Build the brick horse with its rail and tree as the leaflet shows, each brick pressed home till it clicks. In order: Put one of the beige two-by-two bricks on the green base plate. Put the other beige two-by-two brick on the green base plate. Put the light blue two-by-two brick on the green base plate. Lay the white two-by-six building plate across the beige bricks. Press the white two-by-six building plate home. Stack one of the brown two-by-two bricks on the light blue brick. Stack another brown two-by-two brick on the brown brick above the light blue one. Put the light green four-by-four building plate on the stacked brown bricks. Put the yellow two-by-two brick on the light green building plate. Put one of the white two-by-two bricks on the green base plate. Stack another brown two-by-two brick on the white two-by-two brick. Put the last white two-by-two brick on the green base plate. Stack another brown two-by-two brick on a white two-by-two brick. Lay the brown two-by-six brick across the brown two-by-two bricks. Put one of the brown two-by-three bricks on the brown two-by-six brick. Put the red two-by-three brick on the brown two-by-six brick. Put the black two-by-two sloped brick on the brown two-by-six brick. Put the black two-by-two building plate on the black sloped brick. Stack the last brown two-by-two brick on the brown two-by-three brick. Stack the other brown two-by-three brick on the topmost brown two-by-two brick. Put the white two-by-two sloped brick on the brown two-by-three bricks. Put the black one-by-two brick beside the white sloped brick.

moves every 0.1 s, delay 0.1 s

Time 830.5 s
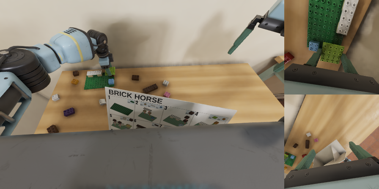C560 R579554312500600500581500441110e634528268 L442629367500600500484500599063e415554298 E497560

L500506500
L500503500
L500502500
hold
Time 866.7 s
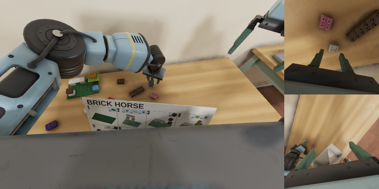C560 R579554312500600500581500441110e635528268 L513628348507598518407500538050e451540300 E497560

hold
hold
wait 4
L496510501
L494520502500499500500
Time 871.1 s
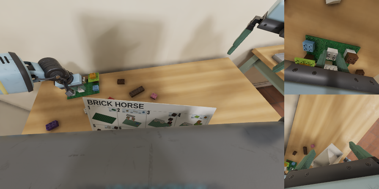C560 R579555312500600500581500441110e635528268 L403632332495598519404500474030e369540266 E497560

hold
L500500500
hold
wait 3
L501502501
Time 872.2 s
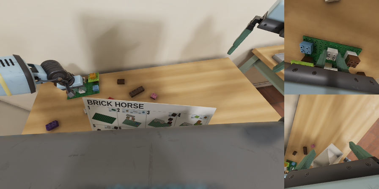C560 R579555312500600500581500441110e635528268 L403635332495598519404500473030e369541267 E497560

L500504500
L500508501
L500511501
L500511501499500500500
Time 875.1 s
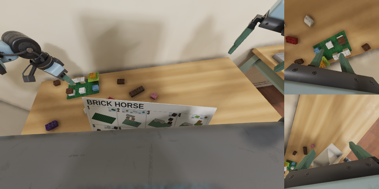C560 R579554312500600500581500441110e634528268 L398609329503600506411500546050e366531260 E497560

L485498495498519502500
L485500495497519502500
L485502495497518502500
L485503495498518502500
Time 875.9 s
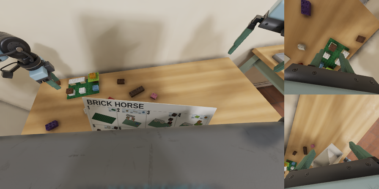C560 R579554312500600500581500441110e634528268 L386610325498600499448500585050e363533256 E497560

L485505499499519503500
L489503500499515502500
L494502500
L499501500500501501500
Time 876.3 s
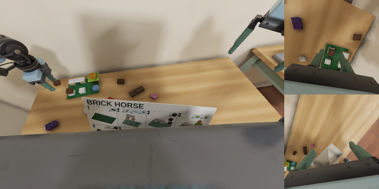C560 R579554312500600500581500441110e635528268 L380612324494600498469500595050e363533255 E497560

hold
hold
L493501501500507501500
L487504502499515502500
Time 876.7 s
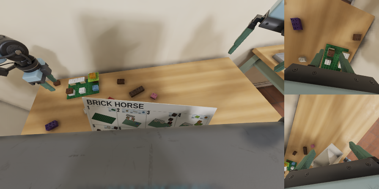C560 R579554312500600500581500441110e634528268 L380612324493600498470500596050e363533255 E497560

L485506503499518503500
L486506504500519504500
L486505506500519504500
L486505507500518503500
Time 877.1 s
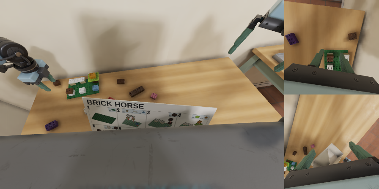C560 R579554312500600500581500441110e634528268 L374614326488599500497500600050e363534255 E497560

L487505509501518503500
L487505510501518503500
L488505511501518503500e502499503
L489505512501518503500
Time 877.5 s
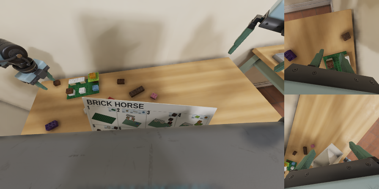C560 R579554312500600500581500441110e635528268 L368616329485599504524500597050e363535256 E497560

L489505513501518503500
L490506513502518503500
L490505515502518503500
L490505515502519503500
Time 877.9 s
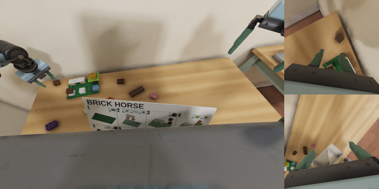C560 R579554312500600500581500441110e635528268 L363619335482598510550500587050e364536258 E497560

L490506515502519503500
L490507515502518503500
L490508516503518502500
L490509516503518502500
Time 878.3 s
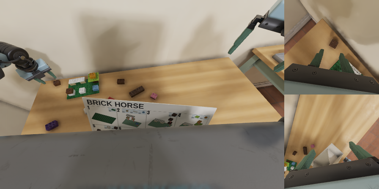C560 R579554312500600500581500441110e635528268 L358621341482597517572500570050e365538260 E497560

L491513514503518502500
L494515511503517502500
L496513506502511501500
L499509502
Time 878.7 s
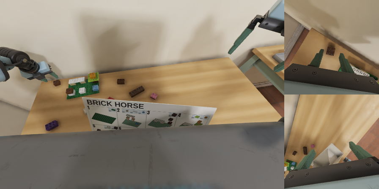C560 R579554312500600500581500441110e635528268 L355627347485596525587500550050e366542262 E497560

L500505501
hold
hold
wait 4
L500511498e502501503
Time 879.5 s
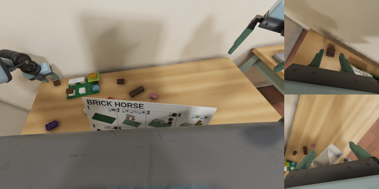C560 R579554312500600500581500441110e635528268 L355629347486596526588500548050e367544263 E497560

L500520498
L500522499
L500517499500499500500
L500509500
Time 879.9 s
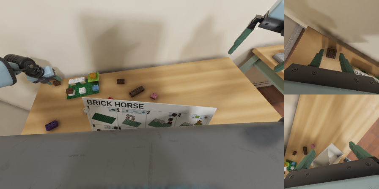C560 R579554312500600500581500441110e635528268 L355635346486596526588500548050e368546265 E497560

hold
hold
hold
L499500499500500500460
L500500499500500500460
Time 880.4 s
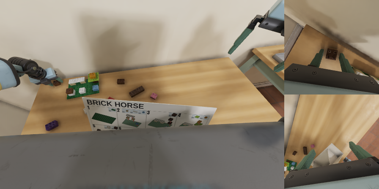C560 R579554312500600500581500441110e635528268 L355638346485596526587500549050e369547266 E497560

L500500500500500500460
L500500500500500500469
L500500500
hold
L502492500
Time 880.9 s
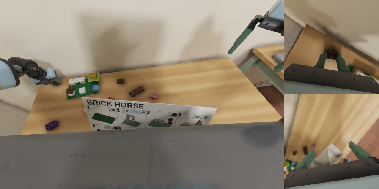C560 R579554312500600500581500441110e635528268 L355638346485596526587500549030e369547265 E497560

L505479498
L516471495500502500500
L531472489500504500500
L542478486500506500500
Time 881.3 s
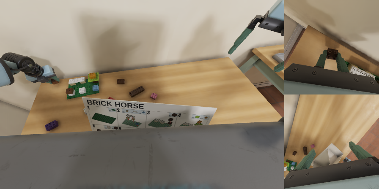C560 R579554312500600500581500441110e635528268 L358630345486595526588500548030e366543262 E497560

L547483484500507500500
L548487484499507500500e498488496
L549489484499507500500
L550491484500508500500
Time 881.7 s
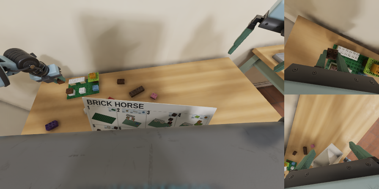C560 R579554312500600500581500441110e635528268 L377622340488595527592500540030e364537258 E497560

L550495484500507499500
L543505486499506499500
L532519490499506500500
L518523494500504500500
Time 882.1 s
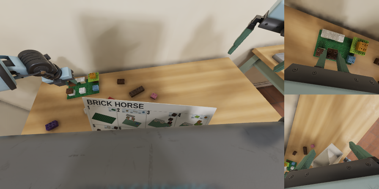C560 R579554312500600500581500441110e634528268 L398621334491596528595500530030e365536260 E497560

L507516498
L501508499
hold
hold
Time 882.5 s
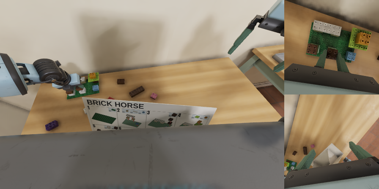C560 R579554312500600500581500441110e635528268 L403628332492596528596500527030e366539262 E497560

hold
hold
L500500500
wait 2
L500504500e502498503
L500507500499500500500
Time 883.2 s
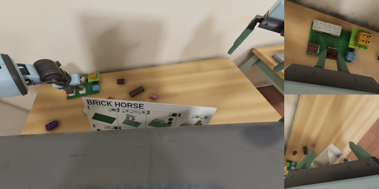C560 R579554312500600500581500441110e635528268 L403628332492596528596500527030e366539262 E497560

L500507500
L501506500
L500508501
L500511501
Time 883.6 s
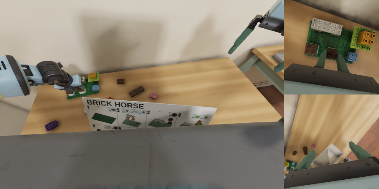C560 R579554312500600500581500441110e634528268 L403630332492596528596500527030e367539264 E497560

L500511501
L499508500
L500505499
L500503499
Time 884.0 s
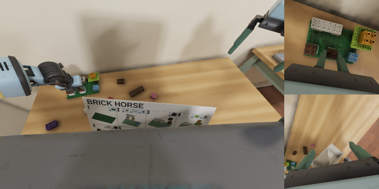C560 R579554312500600500581500441110e634528268 L403631333492596528596500527030e367539264 E497560

L500502499
hold
hold
L500502499500500500520
hold
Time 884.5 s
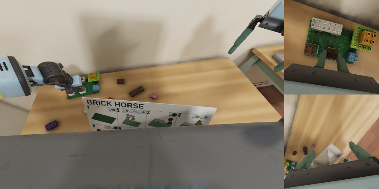C560 R579554312500600500581500441110e634528268 L403631332492596528596500527030e367539264 E497560

hold
hold
L502492500499499500500
L506480500
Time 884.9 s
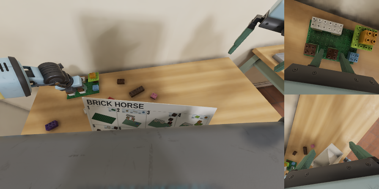C560 R579554312500600500581500441110e635528268 L403632332492596528596501527050e367540264 E497560

L515475500499495499500
L524481499498488499500
L531488500498484499500
L532495500497482499500e520495524
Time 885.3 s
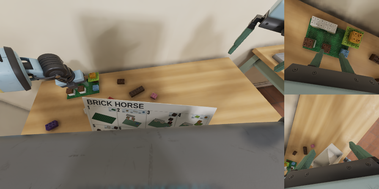C560 R579554312500600500581500441110e635528268 L411623332490596525592500538050e369536266 E497560

L530498499497481499500e521498524
L528500499498482499500e521499522
L527501498497482498500
L527499500498482498500
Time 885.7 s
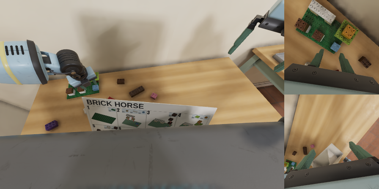C560 R579554312500600500581499441110e634528268 L423622332485597518579500562050e377536276 E497560

L526502499498482498500
L526500499498482498500
L525499499498482497500
L525500499498482497500
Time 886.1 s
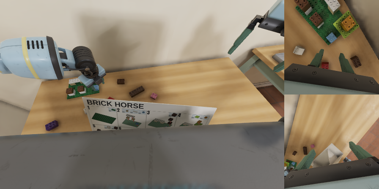C560 R579554312500600500581500441110e635528268 L435622332484598511559500581050e386537284 E497560

L525501499498482498500
L526501500499482498500
L525500500499482497500
L525500499499482497500
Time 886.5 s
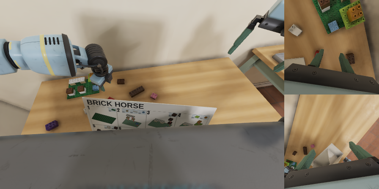C560 R579554312500600500581500441110e634528268 L446622332485599505535501594050e393539289 E497560

L525500500500482497500e516501508
L525500500500482497500e517501508
L525500500499482497500e517502508
L526501499499482497500
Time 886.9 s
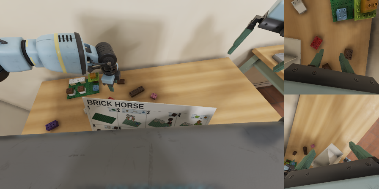C560 R579555312500600500581500441110e635528268 L457622333489599501508500600050e401540293 E497560

L527500500500483497500
L527499501501482497500
L528501500501482497500
L529500500501482497500
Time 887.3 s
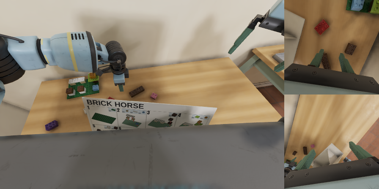C560 R579554312500600500581500441110e634528268 L468622333493600499481500598050e408541296 E497560

L530501501501482497500
L531502501501482497500
L530507501501483497500
L528512501501483497500
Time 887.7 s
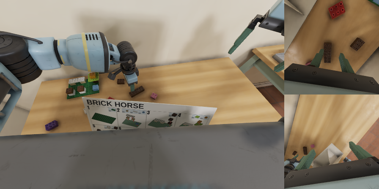C560 R579554312500600500581500441110e634528268 L481623333498600499456500590050e417544299 E497560

L520514500501487498500
L510511500501494499500
L502507500
L499504500500500500500
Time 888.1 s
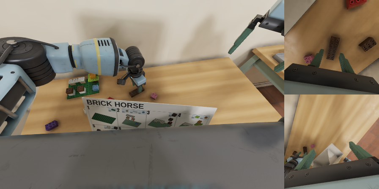C560 R579554312500600500581500441110e634528268 L488628334500600500443500582050e423548300 E497560

hold
hold
hold
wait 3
L499510501
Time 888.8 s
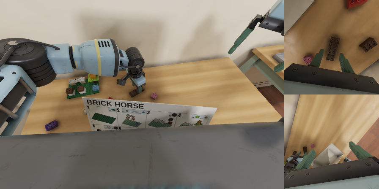C560 R579554312500600500581500441110e635528268 L488628334500600500443500582050e423548300 E497560

L498520502500499500500
L499522501
L500517500
L500509500
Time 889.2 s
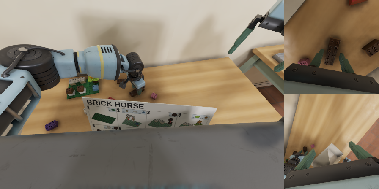C560 R579554312500600500581500441110e635528268 L488636334500600500442500581050e424552299 E497560

hold
hold
hold
L500500500500500500460
L500500500500500500460
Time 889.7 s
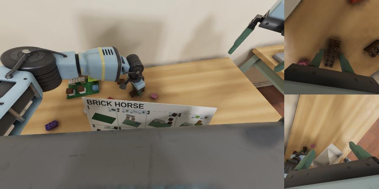C560 R579554312500600500581500441110e635528268 L487637334500600500442500581050e425554299 E497560

L500500500500500500460
L500500500500500500469
hold
hold
L497492500
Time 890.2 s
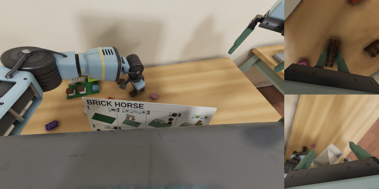C560 R579554312500600500581500441110e635528268 L487637334500600500442500581030e425554299 E497560

L493479500
L481472500500501500500e480478499
L463475499500503500500
L450482499500505500500
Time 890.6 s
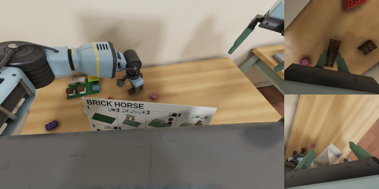C560 R579554312500600500581500441110e634528268 L484630334500600500442500582030e420549299 E497560

L446490499499506500500
L445492499499506500500
L445494499500506501500
L445494500500506501500
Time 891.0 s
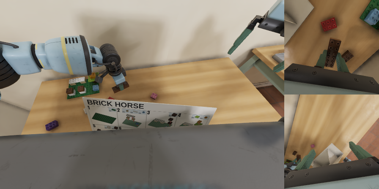C560 R579554312500600500581500441110e635528268 L462624333501600500449500586030e401544293 E497560

L445494500500507500500e464492478
L446493499500507500500
L446493499500507500500
L445494499500506500500
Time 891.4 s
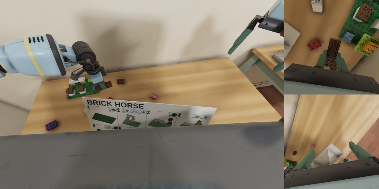C560 R579554312500600500581500441110e635528268 L438622332500600500458500591030e384541283 E497560

L445494500500506500500
L445494500500506501500
L445495500500506501500e479496475
L449500499500505500500e484496480
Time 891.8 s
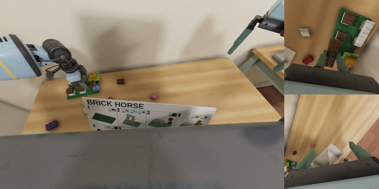C560 R579554312500600500581500441110e635528268 L414619331500600500467500594030e373540271 E497560

L458507499500504500500e489503486
L471512500500503501500e494506492
L486511500
L497507501
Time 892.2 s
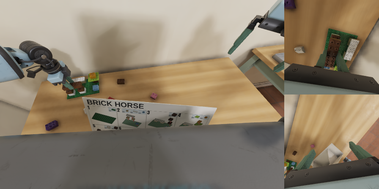C560 R579554312500600500581500441110e635528268 L396621330500600500473500596030e367540264 E497560

hold
hold
hold
hold
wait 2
